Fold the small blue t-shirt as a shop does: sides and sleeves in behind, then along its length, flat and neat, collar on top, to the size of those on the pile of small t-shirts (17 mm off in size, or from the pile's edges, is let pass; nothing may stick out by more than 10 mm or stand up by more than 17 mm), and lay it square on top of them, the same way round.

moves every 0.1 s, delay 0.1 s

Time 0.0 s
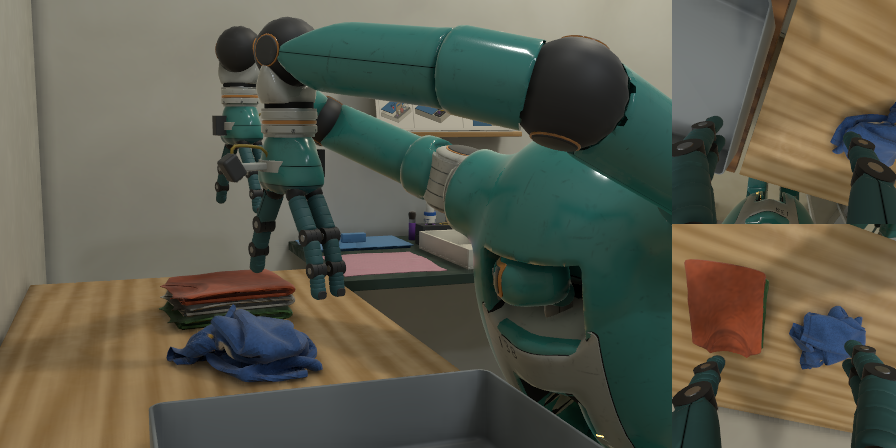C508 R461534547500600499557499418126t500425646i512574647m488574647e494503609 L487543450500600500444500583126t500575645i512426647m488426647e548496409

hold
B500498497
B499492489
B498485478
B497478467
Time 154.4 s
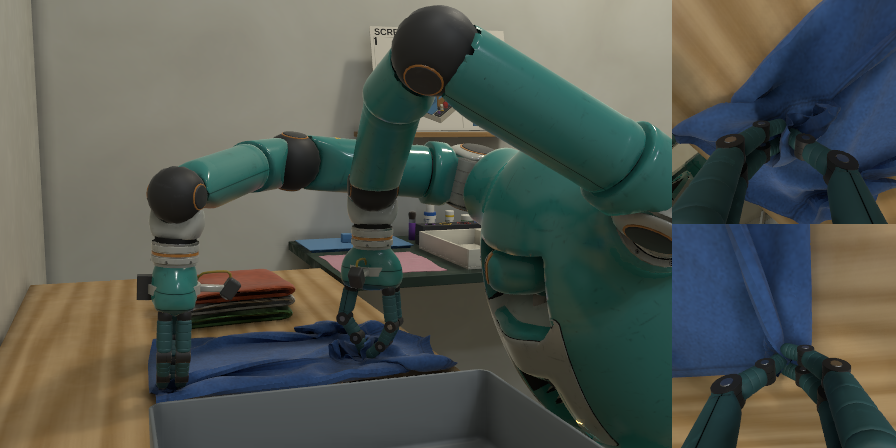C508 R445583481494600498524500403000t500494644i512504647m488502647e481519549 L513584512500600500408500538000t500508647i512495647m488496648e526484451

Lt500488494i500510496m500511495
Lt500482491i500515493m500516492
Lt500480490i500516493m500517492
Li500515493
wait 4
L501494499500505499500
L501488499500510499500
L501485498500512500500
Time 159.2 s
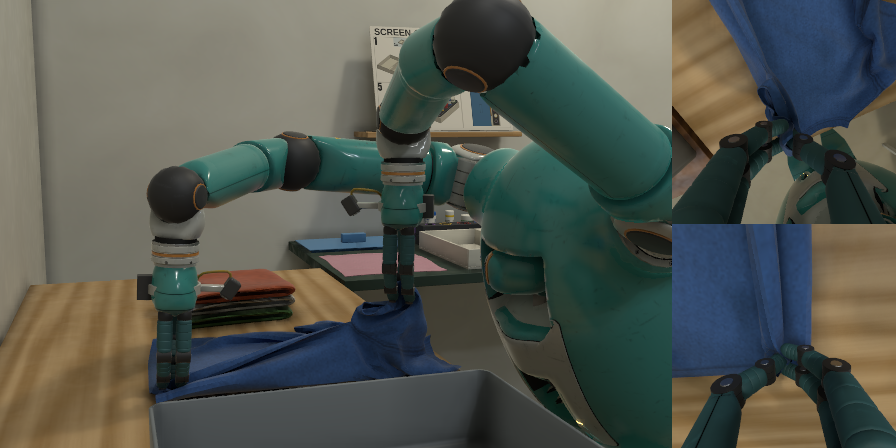C508 R445583480494600498524500403000t500494644i512504647m488502647e481519549 L522560500501600500530500596000t500507646i512497647m488497648e532484429

L498503510500516500500
L498504511500515500500
L499507512500514500500
L499509512500514500500
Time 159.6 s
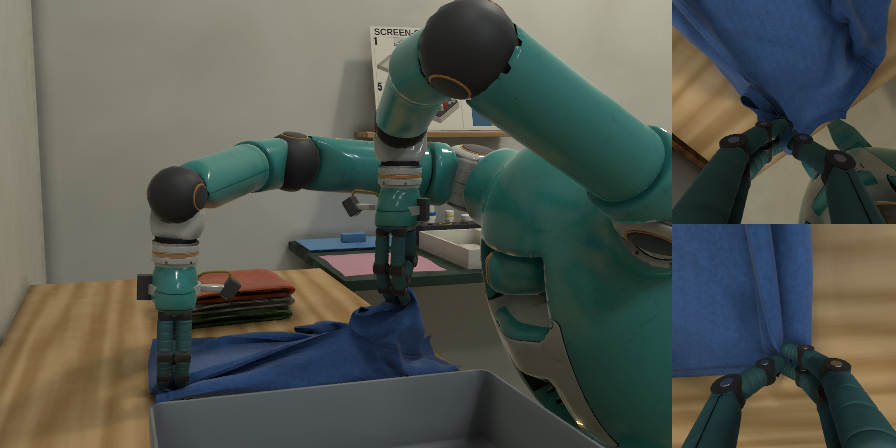C508 R445583481494600498524500403000t500494644i512504647m488502647e481519549 L522562505501600500551500586000t500507646i512497647m488497648e529486434

L498510512500513500500
L498512512500513500500
L498513513501513500500
L498513512501514500500
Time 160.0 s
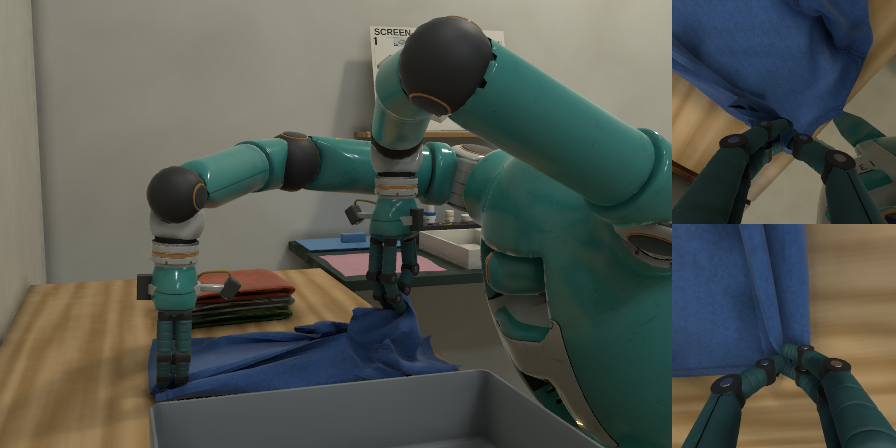C508 R445583481494600498524500403000t500494644i512504647m488502647e481519549 L521567510501600499567500574000t500507646i512497647m488497648e525490439

L499513510500513500500
L499513509500508501500
L499513508
L499513507e496504509
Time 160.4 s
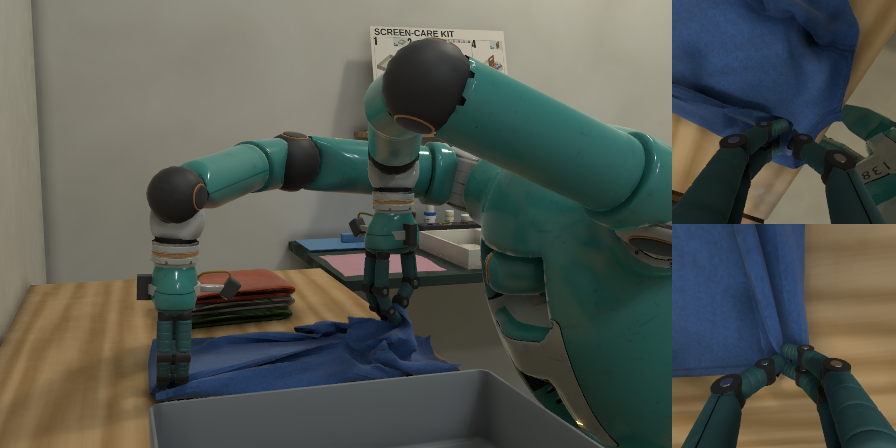C508 R445583481494600498524500403000t500494644i512504647m488502647e481519549 L520573514500600500577500563000t500507646i512497647m488497648e522494443

L499514507e496504509
L499515506
L500515505
L500509503
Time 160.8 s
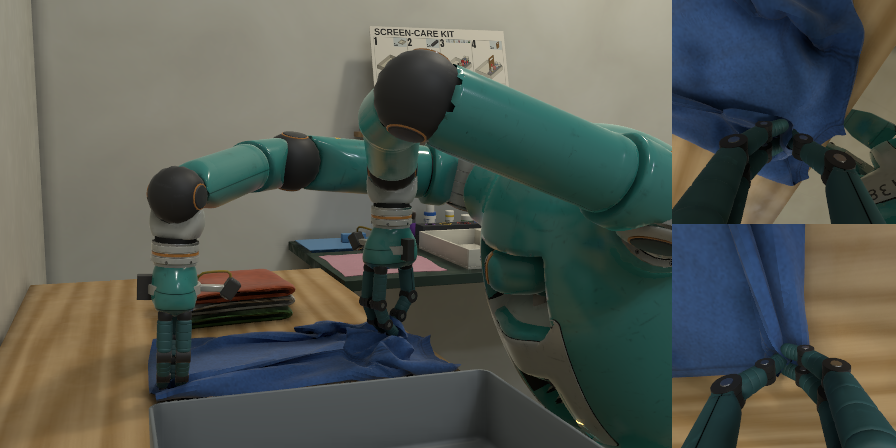C508 R445583481494600498524500403000t500494644i512504647m488502647e481519549 L520579517500600500577500563000t500507646i512497647m488497648e520497447

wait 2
L500500500
hold
L498501503500498500500
L496502506500497500500
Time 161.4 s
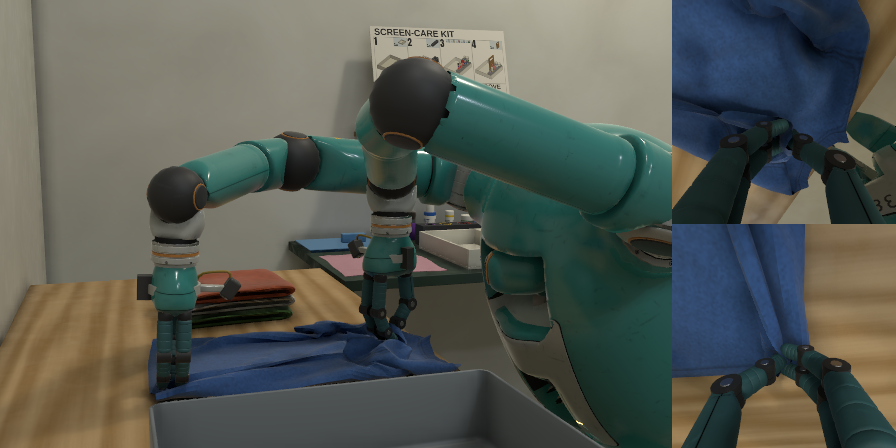C508 R445583481494600498524500403000t500494644i512504647m488502647e481519549 L520580518500600500577500564000t500507646i512497647m488497648e519498448

L495502507500496500500
L495502507500496500500
L496502507500496500500
L496502506500497500500
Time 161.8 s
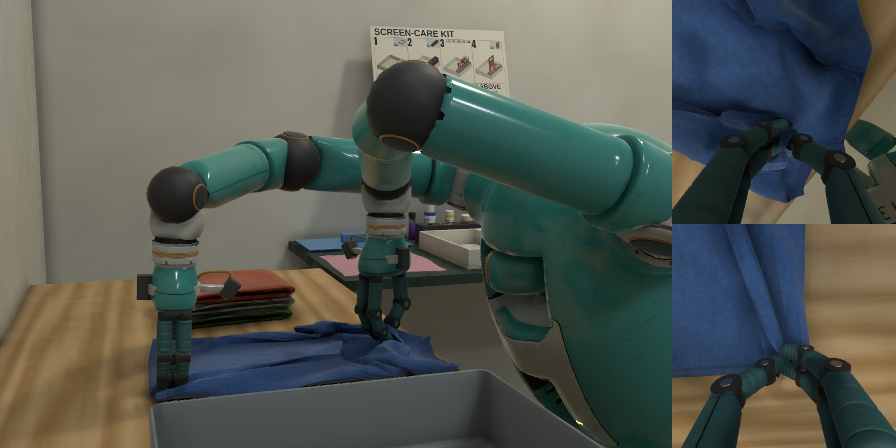C508 R445583481494600498524500403000t500494644i512504647m488502647e481519549 L518581521500600500573500568000t500507646i512497647m488497648e519499451

L495502506500497500500
L495502507500496500500
L495502507500496500500
L496502506500497500500
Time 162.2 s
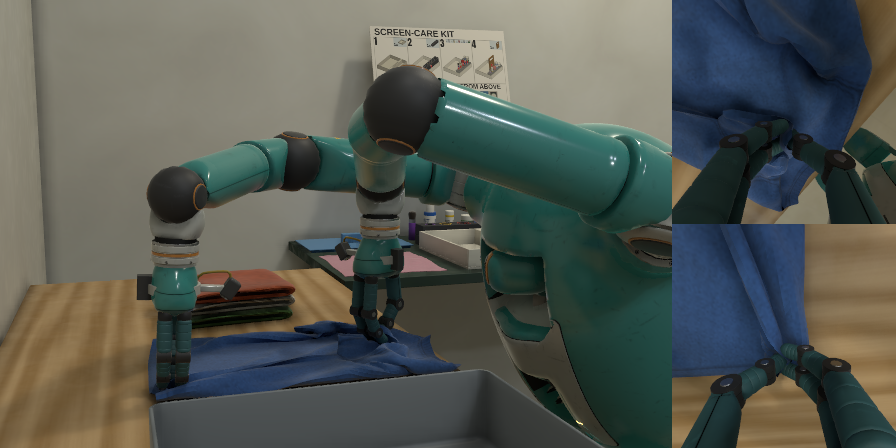C508 R445583481494600498524500403000t500494644i512504647m488502647e481519549 L516582524500600500569500572000t500507646i512497647m488497648e518500454

L498502504500498500500
hold
L500500500
hold
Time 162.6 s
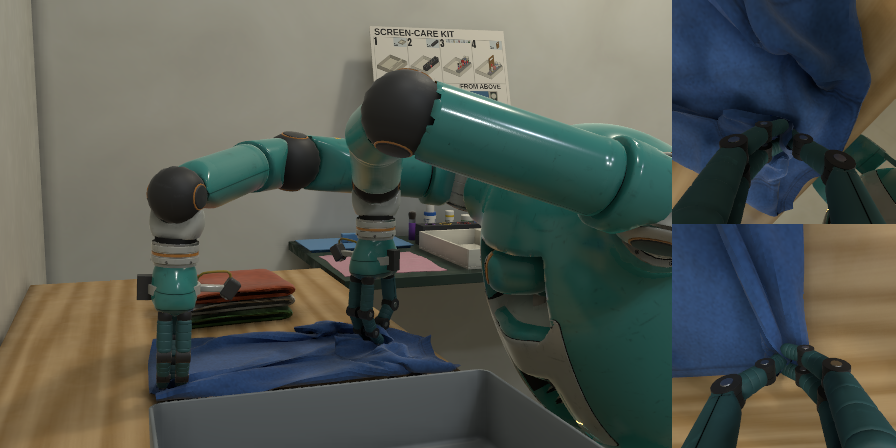C508 R445583481494600498524500403000t500494644i512504647m488502647e481519549 L515582525500600499568500574000t500507646i512497647m488497648e518500455

hold
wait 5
L499489494501497500500
L498479488501493500500
L499476484500492500500
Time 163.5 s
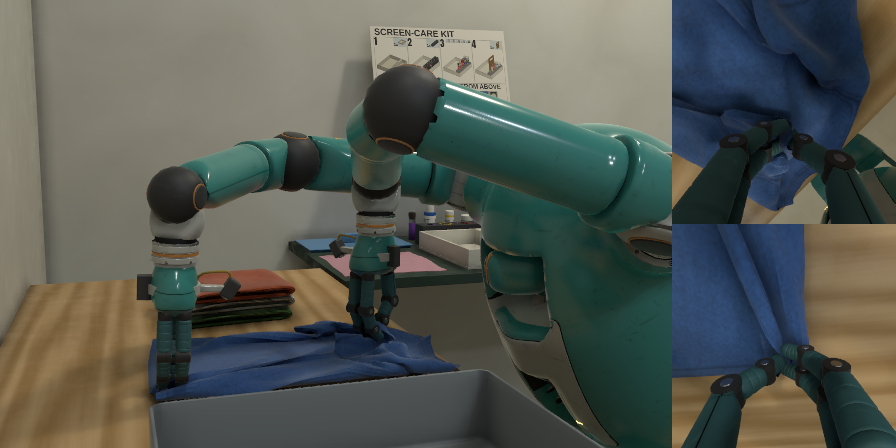C508 R445583481494600498524500403000t500494644i512504647m488502647e481519549 L514578523500600500564500577000t500507646i512497647m488497648e519498451

L500478483500492500500e510483484
L500479483500492500500
L501481482500492499500
L502483478500492499500
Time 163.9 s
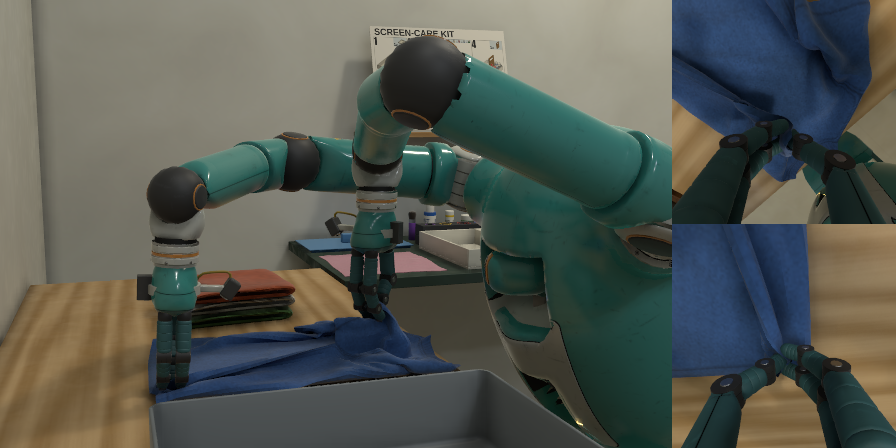C508 R445583481494600498524500403000t500494644i512504647m488502647e481519549 L515569515500600500555500584000t500507646i512497647m488497648e523491443

L502484475500492500500
L504484472499491500500
L505485469499491500500
L505487470500491500500
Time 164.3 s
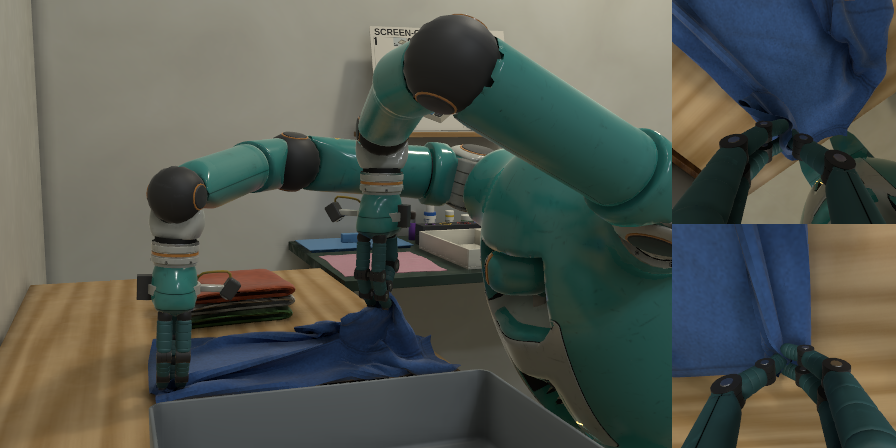C508 R445583481494600498524499403000t500494644i512504647m488502647e481519549 L516562503500600500543500590000t500507646i512497647m488497648e529488431

L505489473500491499500e517492476
L504492480500492499500
L503495487499493500500
L500499496499497500500
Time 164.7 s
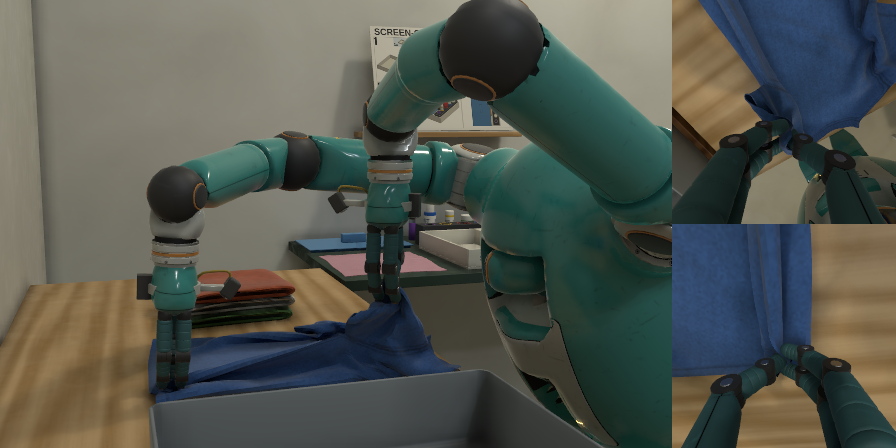C508 R445583481494600498524500403000t500494644i512504647m488502647e481519549 L518559494500600500532500595000t500507646i512497647m488497648e535485423

L498501503500503500500
L496504510500506500500
L495506515500506500500
L494507519500506500500
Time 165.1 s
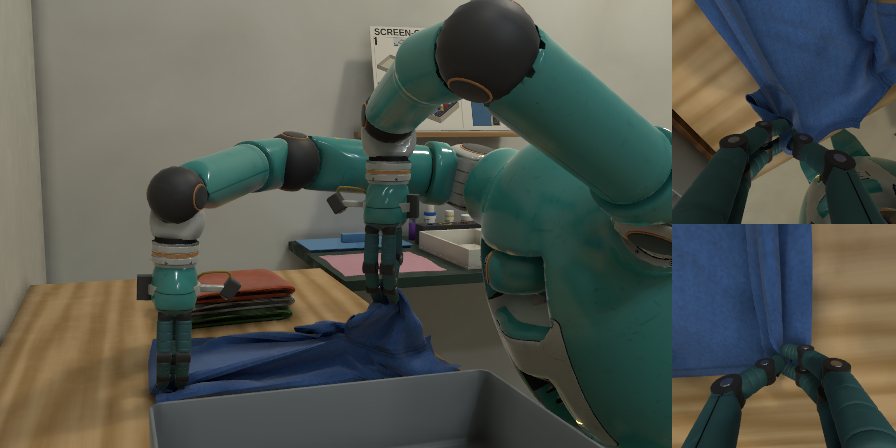C508 R445583480494600498524500403000t500494644i512504647m488502647e481519549 L516560498500600500538500593000t500507646i512497647m488497648e532486426

L494508521500506500500
L493509521500506500500
L493510521500506500500
L494511519500506500500e490505519
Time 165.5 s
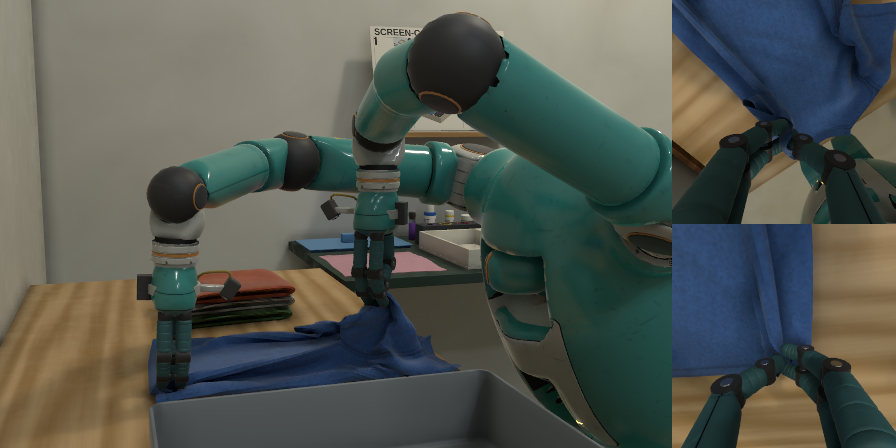C508 R445583481494600498524500403000t500494644i512504647m488502647e481519549 L514564507500600500546500589000t500507646i512497647m488497648e527489435

L495511516500506500500e492504517
L496511514
L496511513501502501500
L496512511
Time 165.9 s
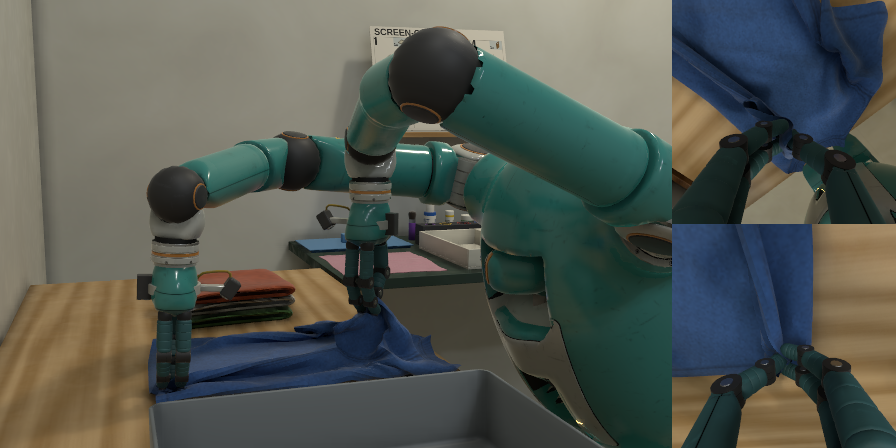C508 R445583481494600498524500403000t500494644i512504647m488502647e481519549 L512569513500600500551500586000t500507646i512497647m488497648e523492442

L497513511500501500500
L497514510500501500500
L497515510
L497515509500501500500
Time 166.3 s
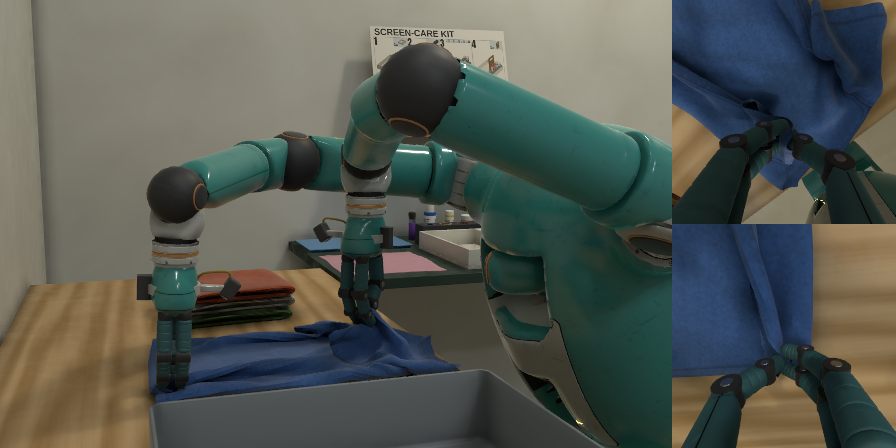C508 R445583481494600498524500403000t500494644i512504647m488502647e481519549 L510575517500600500552500585000t500507646i512497647m488497648e521495447

L498516509
L499517508500501500500
L498516507
L498510504
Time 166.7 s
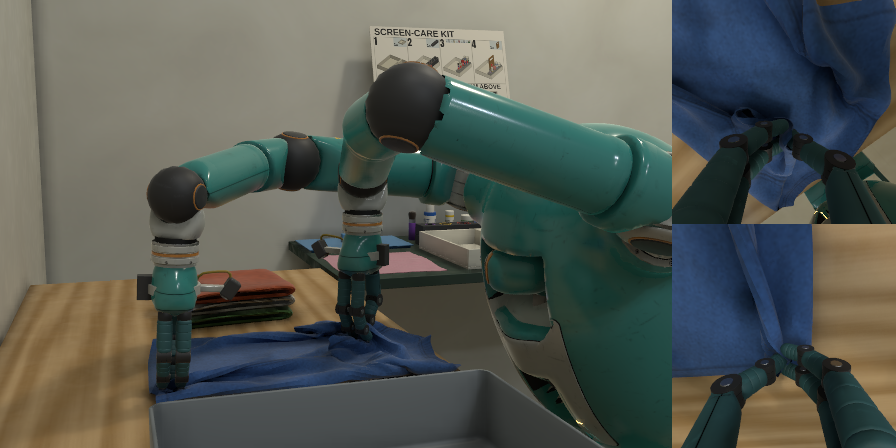C508 R445583481494600498524500403000t500494644i512504647m488502647e481519549 L509582521500600500553500585000t500507646i512497647m488497648e518500451

hold
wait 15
Rt500528481i500477486m500474484 Lt500483491i500513494m500514493
Rt500516490i500489492m500487491 Lt500494495i500502497m500503496
Rt500495499i500508499m500508498 Lt500510498i500486499m500487498
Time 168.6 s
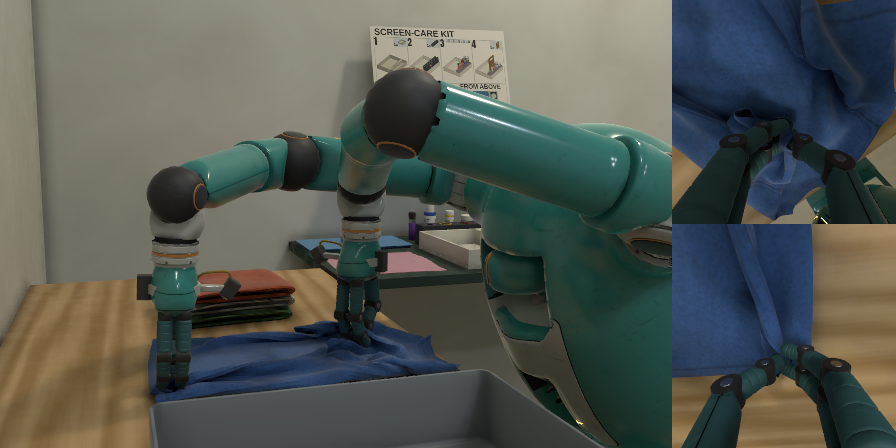C508 R445583481494600498524500403000t500494644i512504646m488502647e481519549 L509582521500600500553500585000t500507646i512497647m488497648e518500451

Rt500482501i500518500m500520499 Lt500519500i500478500m500478499
Rt500480502i500518501m500521500 Lt500521501i500477500m500477500
Rt500485502 Lt500512500i500487500m500486500
Rt500495500i500505500m500506500 Lt500504500i500495500m500495500
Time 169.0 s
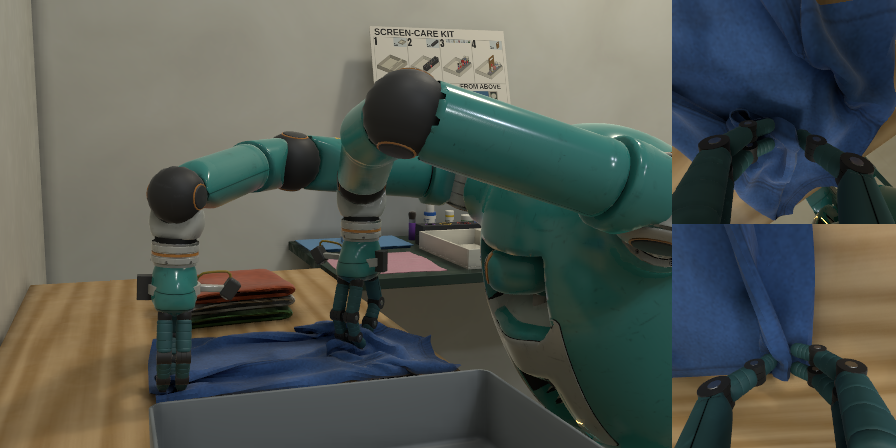C508 R445583481494600498524500403026t500478645i512521646m488521646e481519549 L509582521500600500553500585032t500526646i512476646m488476646e518500451

Ri500501500m500501500
R500499500t500501500 L500498501
R500495501t500503500i500498500m500498500 L500494504
R499491502t500506499i500495499m500495499 L499489506
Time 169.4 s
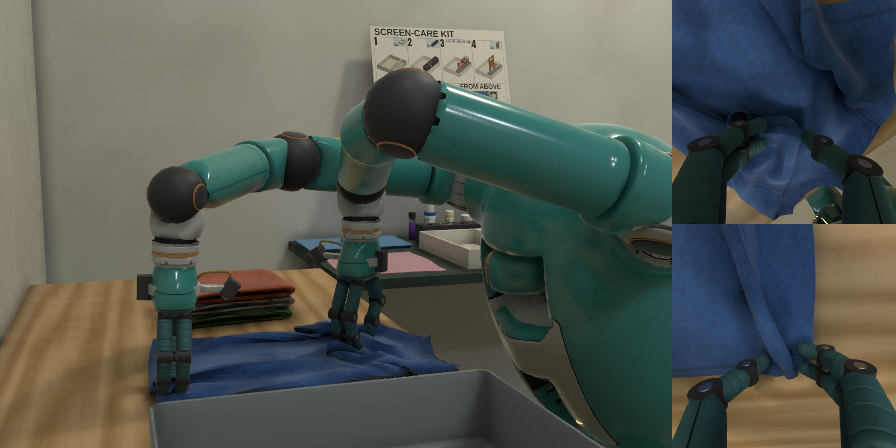C508 R445583481494600498524500403031t500476645i512523646m488524646e481518549 L509582522500600500553500585036t500527645i512474646m488474646e518500452

R499489504t500499500i500500501m500499500 L499487505
R498489506t500498500i500501500 L499486503
R498488506t500497501m500502501 L500485501e504490500
R498486507i500501500e500489507 L500484500500499500500e504490499
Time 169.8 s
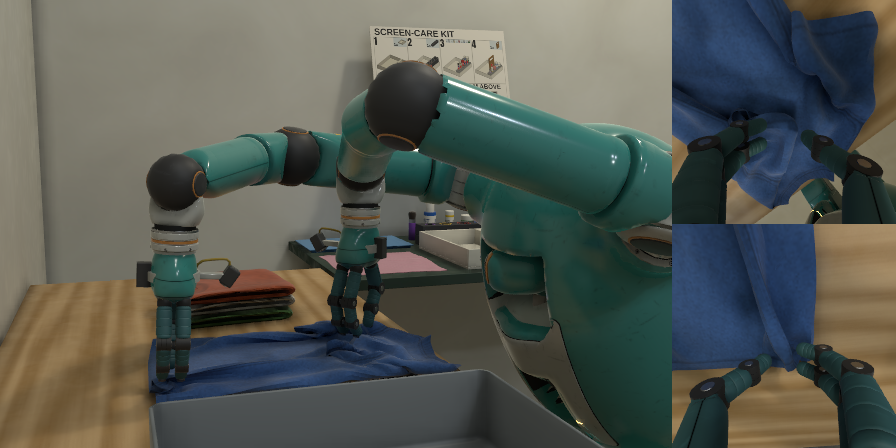C508 R445578482494600498524499403028t500477645i512522647m488522646e481516551 L509576523500600500553500585036t500527645i512473647m488474646e519497452

R498484509500499500500 L500483496500495500500e505489496
R498481512500498500500 L499481490500490500500e507487490
R499480515501498499500 L498480483500488500500e509486483
R500477517 L498479478500488500500
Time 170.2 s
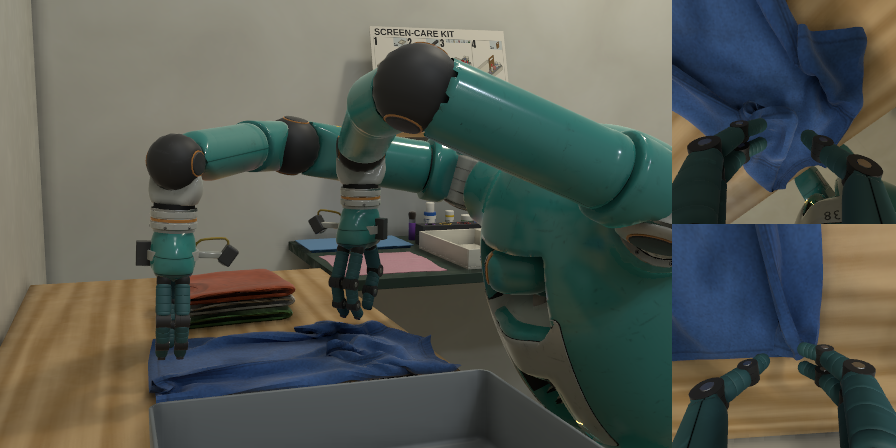C508 R444571487494600498526499403030t500476646i512523647m488523647e481511556 L509569521500600500545500589036t500527645i512473647m488474646e522491448

R501477520500498499500 L497478473500488500500
R502477522500498499500 L497478470500489500500
R503478523501498499500 L495478468500489500500
R504480523 L494480468500488499500
